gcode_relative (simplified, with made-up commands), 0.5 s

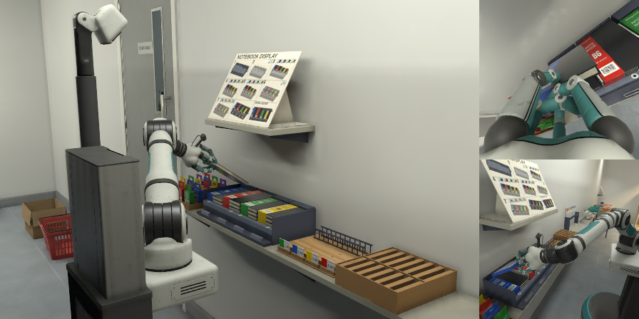R 577 624 224, 89 -6 -46, -46 0 -89, 15, tips 0 -10 146, -16 4 116, 8 16 143, -10 16 144, 20 8 90. Base. Camera -465 -1173 637, 54 82 -19, 84 -55 -2

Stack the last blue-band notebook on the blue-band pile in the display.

G91 G1 X-10.4 Y-0.8 Z-51.6 A1.9 B-4.4 C4.2 S0.4
